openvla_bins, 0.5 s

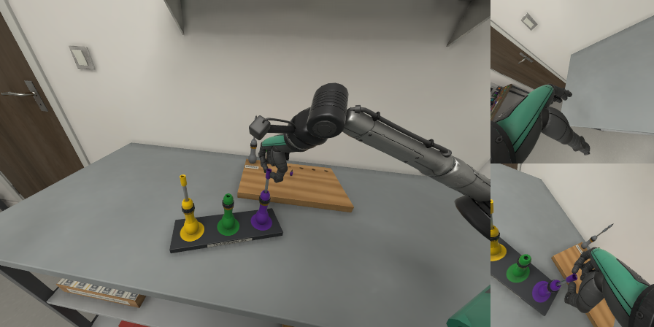R 61 31 427, -6 83 55, -34 -53 77, 9, tips 15 30 105, 18 63 108, 7 45 63, -10 43 57, -22 41 51. L -468 -1 239, -5 86 51, 35 50 -80, 96, tips 15 12 123, 21 -106 124, 4 -106 125, -13 -107 122, -28 -104 102. Base. Head -20 23. Camera 434, 5 -86 -51

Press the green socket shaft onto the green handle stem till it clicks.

134 84 135 128 132 131 32 129 129 128 128 128 128 128 127 134 128 128 132 128 127 132 128 128 128 128 128 128 255 128 128 128 128 128 128 128 128 128 128 128 128 128 128 128 128 128 128 128 128
